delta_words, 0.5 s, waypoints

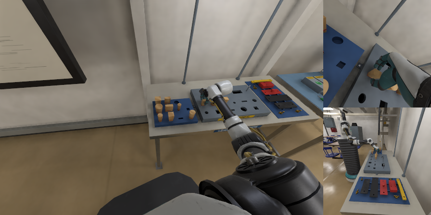R 294 611 595, 0 100 -1, -10 1 100, 35, tips 15 21 124, 24 72 126, 6 71 125, -10 41 66, -22 40 59. Base. Head -23 49. Camera 672, 0 75 66, 100 0 0

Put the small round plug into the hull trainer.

R left 15 up 25 near 5 tipaway 0 open 19t500491500i500510500m500510500r500499500l500499501 B500500500 E501500
